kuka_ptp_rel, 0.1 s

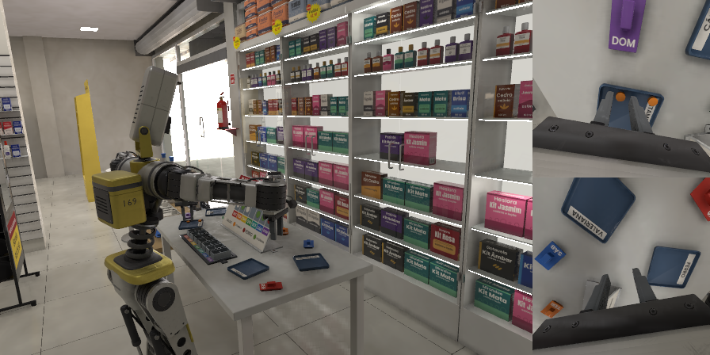R joints 80 70 -86 117 -95 87 -58, 379 -301 101, 0 0 -100, -97 -25 0, 40. L joints 92 69 -114 105 -96 68 -93, 400 351 27, 0 0 -100, 76 -64 0, 28. Torso joints 473. Base. Camera -534 -1210 589, 68 71 -20, 71 -70 -5

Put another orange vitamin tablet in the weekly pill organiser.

R: PTP_REL {A1 -0.03, A2 -0.02, A3 -0.02, A4 -0.05, A5 -0.01, A6 -0.03, A7 -0.04}
L: PTP_REL {A1 0.64, A2 -0.42, A3 -1.30, A4 -0.28, A5 0.17, A6 -0.76, A7 0.09}
